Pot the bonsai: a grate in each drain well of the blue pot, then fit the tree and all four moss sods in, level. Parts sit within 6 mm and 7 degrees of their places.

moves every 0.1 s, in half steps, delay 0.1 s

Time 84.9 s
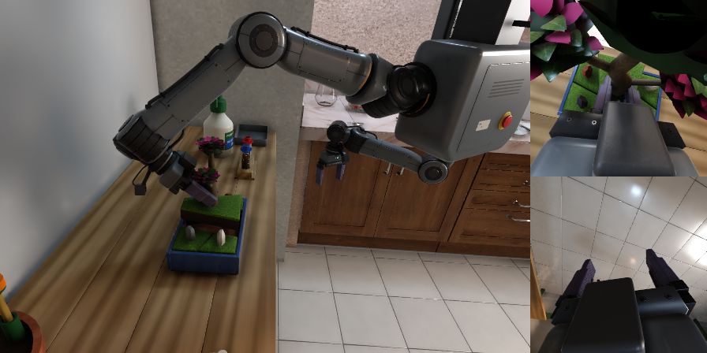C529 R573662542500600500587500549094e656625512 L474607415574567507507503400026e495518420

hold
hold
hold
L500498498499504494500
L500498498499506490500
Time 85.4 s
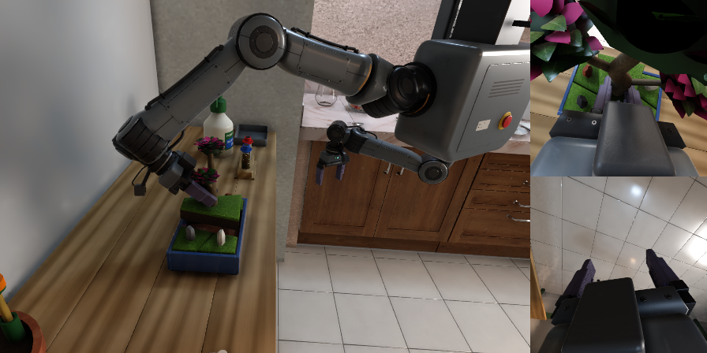C529 R573662542500600500587500549094e656625512 L474607415574567507507503400026e495519419

L500502500499502492500
L498506500
L498508500
L500510500
L500510500
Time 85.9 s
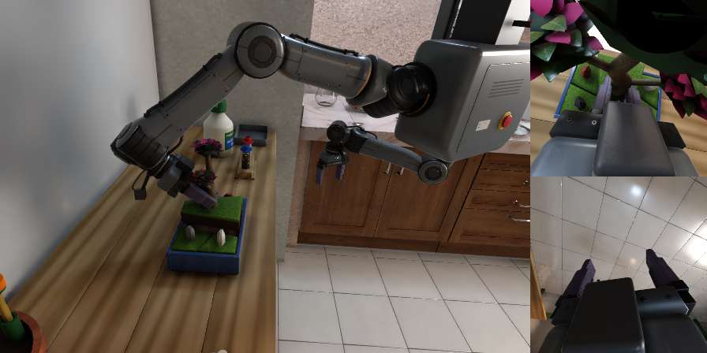C529 R572662542500600500587500549094e656625512 L474608415578563505505502400026e494522418

L500510500
L498510500
L498508500
L498508500
L498508500
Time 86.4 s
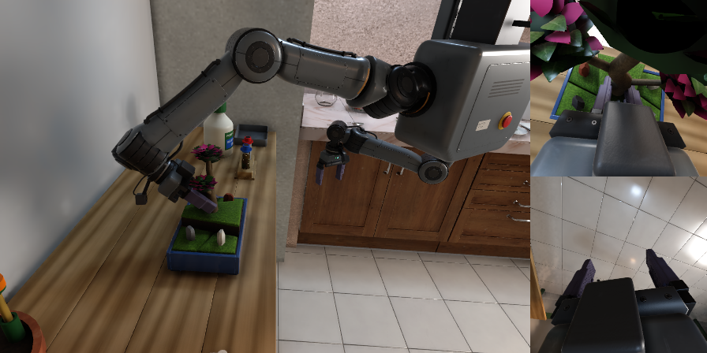C529 R572662542500600500587500549094e656625512 L474611415578563505505502400026e494524418

L500510500
L500510498
L500508498
L500508500
L500510500
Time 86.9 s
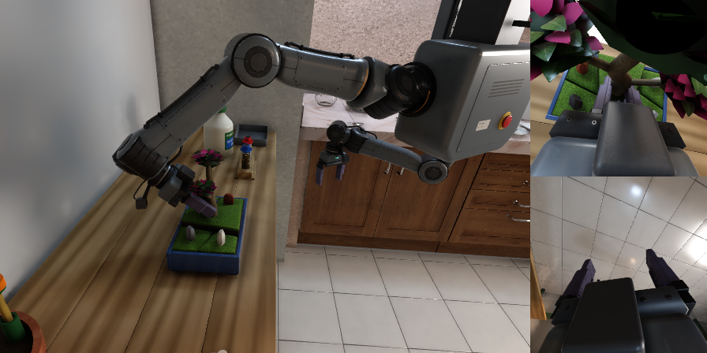C529 R572662542500600500587500549094e656625512 L474614414577563505505502400026e493527418

L500510500
L500510500
L500510500
L500510500
L500508500
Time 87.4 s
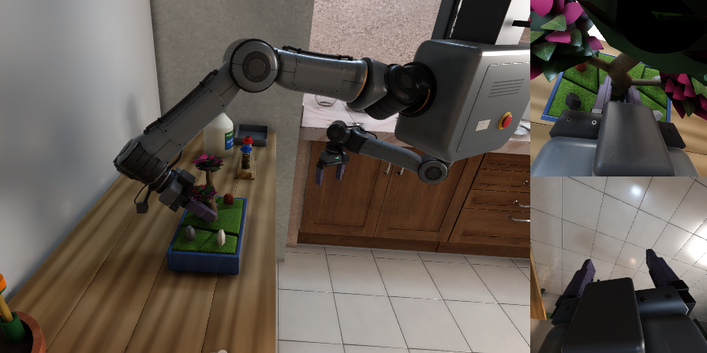C529 R572662542500600500587500549094e656625512 L474618414577563505505502400026e492529419

L500506500
hold
L500498500
hold
hold
hold
